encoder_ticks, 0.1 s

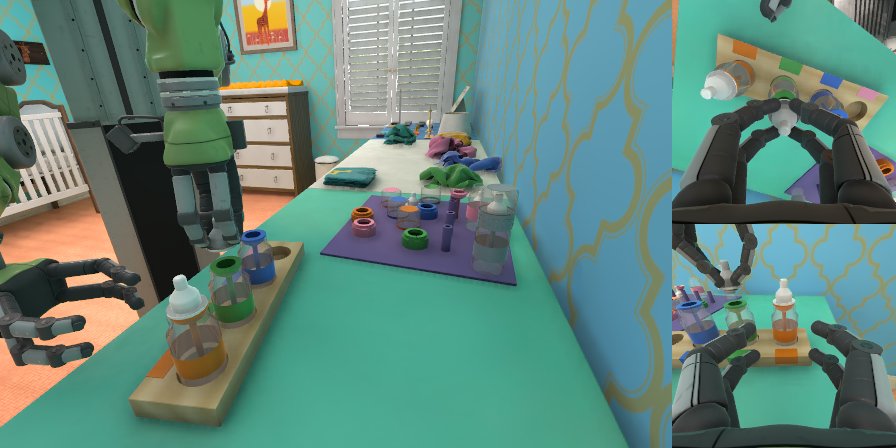R joints -1 -10 29 56 -108 67 148, 551 19 96, 51 85 -14, 86 -52 0, 61, tips 18 -38 147, 18 38 147, -18 38 147, -18 -38 147. L joints -5 -9 79 33 47 -129 37, 530 158 156, 0 0 -100, -97 24 0, 8, tips 19 12 146, 18 -11 145, -18 -11 145, -18 11 145. Torso joints 717. Base. Camera 925 160 322, -85 33 -40, 38 92 -5
2041,1931,2373,2689,816,2814,3737,61,18,-38,147,18,38,147,-18,38,147,-18,-38,147,1991,1949,2949,2419,2579,576,2475,8,19,12,146,18,-11,145,-18,-11,145,-18,11,145,717,0,0,2048

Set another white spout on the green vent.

2041,1931,2373,2689,816,2814,3737,61,18,-38,147,18,39,147,-18,39,147,-18,-39,147,1990,1951,2943,2420,2576,581,2472,6,19,12,145,18,-10,145,-18,-10,145,-18,10,145,717,0,0,2048
